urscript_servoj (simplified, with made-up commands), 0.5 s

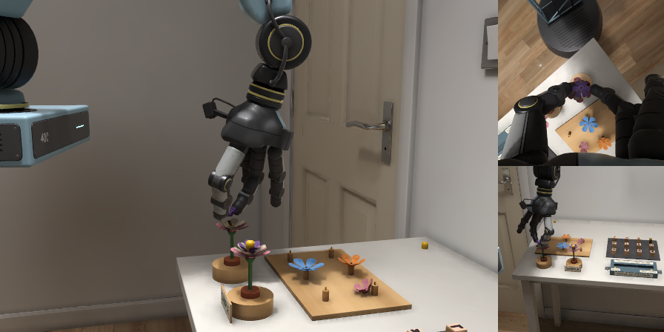R joints 26 31 18 126 -12 42 -57, 482 -74 125, -29 7 -95, 52 85 -9, 31, tips 0 -28 175, 30 115 165, 0 26 178, -30 115 165. Torso joints 543. Camera 468 -882 329, 5 98 -17, 100 -6 0
servoj([0.4584, 0.5480, 0.3194, 2.2023, -0.2070, 0.7348, -0.9899])
rq_move(202)
set_thumb([0.000, -0.028, 0.175])
set_index([0.030, 0.115, 0.165])
set_middle([0.000, 0.026, 0.178])
set_ring([-0.030, 0.115, 0.165])
set_torso([0.543])

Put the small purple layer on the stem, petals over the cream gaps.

servoj([0.4716, 0.5344, 0.3150, 2.2150, -0.1777, 0.7101, -0.9621])
rq_move(208)
set_thumb([0.000, -0.027, 0.175])
set_index([0.030, 0.116, 0.164])
set_middle([0.000, 0.025, 0.177])
set_ring([-0.030, 0.114, 0.165])
